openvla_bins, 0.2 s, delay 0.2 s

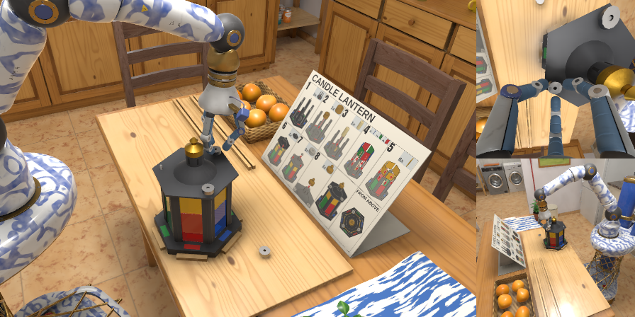R -50 -33 932, -10 85 52, -99 -6 -10, 28, tips 0 -22 147, 19 11 146, -19 11 146. Base. Camera 763, 3 -79 -61

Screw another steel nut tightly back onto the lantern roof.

127 132 132 128 128 128 42 128 130 128 126 127 128 130 127 128 128 128 128
